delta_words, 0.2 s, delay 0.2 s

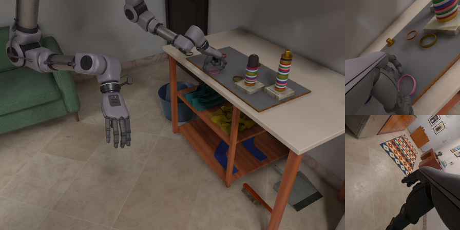R -202 598 713, -19 97 -15, 49 -3 -87, 96, tips 15 -12 123, 26 105 124, 5 106 125, -16 106 122, -40 102 103. L 187 682 1298, 0 100 0, -96 0 -27, 32, tips 15 -14 110, 24 -78 111, 5 -44 74, -11 -40 66, -27 -38 59. Base. Camera 1363, -2 59 80, 100 4 0

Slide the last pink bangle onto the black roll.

R right 0t500500500i500500500m500500500r500500500l500500500 L down 8 tipaway 0 close 1t500499500i500499501m500500500r500500499l500500500 B500500500
